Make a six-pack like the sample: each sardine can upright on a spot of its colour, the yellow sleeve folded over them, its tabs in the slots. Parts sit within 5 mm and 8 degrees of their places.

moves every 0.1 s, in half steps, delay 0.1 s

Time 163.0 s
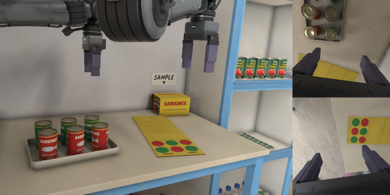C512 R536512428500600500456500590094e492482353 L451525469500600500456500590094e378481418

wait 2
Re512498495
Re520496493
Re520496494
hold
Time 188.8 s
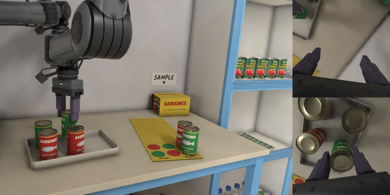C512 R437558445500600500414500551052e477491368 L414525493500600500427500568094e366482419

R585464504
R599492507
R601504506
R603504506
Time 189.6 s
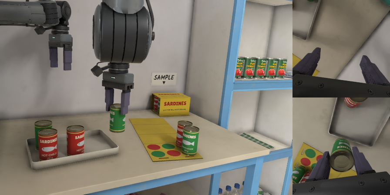C512 R480553447499600500414500551052e487492360 L415525493500600500427500568094e366482419

R603504506
R603504508
R603504508
R603504506
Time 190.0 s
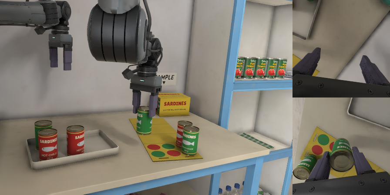C512 R503554449499600500414500551052e486492361 L414525493500600500427500568094e366482419

R591502505
R573502505
R540502503
hold
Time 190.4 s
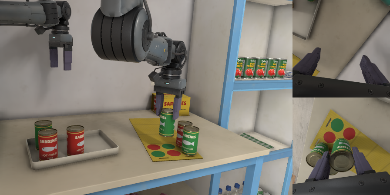C512 R521555450500600500414500552052e487492367 L415525493500600500427500568094e366481419

hold
hold
R501518502
R502538507
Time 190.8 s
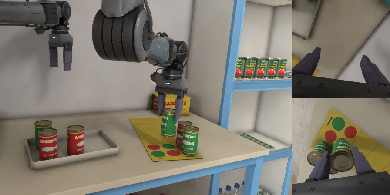C512 R521556450500600500414500551052e487492367 L415525493500600500427500568094e366482419

R504542509502500500500
R504538509
R504532507
R504522507
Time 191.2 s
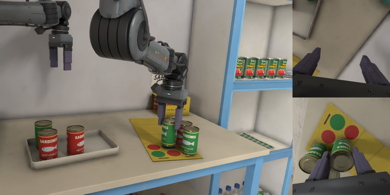C512 R522565451499600500414499551052e486491371 L415525493500600500427500568094e366482419

R505510505
R501504502500500500520
R500502500
hold
